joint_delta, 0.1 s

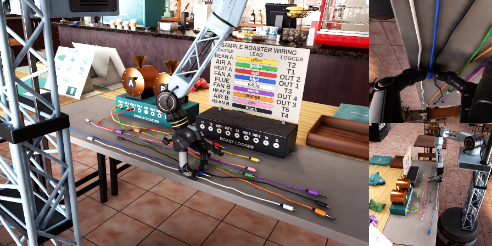R joints 42 90 13 118 31 -56 -74, 404 -240 9, 12 -40 -91, 99 11 8, 16, tips 0 -21 157, 30 125 157, 0 19 160, -30 122 159. Torso joints 820. Base. Camera -430 -819 586, 73 58 -36, 62 -78 3

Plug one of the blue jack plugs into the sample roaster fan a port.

R500500500500499500500496t500503500i500500500m500497500r500502498 B500500500
